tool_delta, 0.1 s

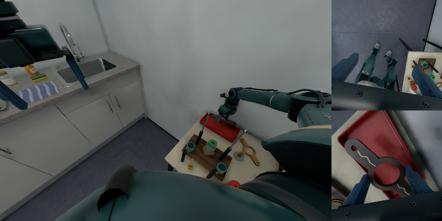R 386 568 494, 0 100 0, 90 0 43, 71. L -258 152 212, 0 100 0, 79 0 61, 110. Base. Head -18 45. Camera 666, 0 71 71, 100 0 0

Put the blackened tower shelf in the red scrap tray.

R503499526500500500490 B500500500 E500500
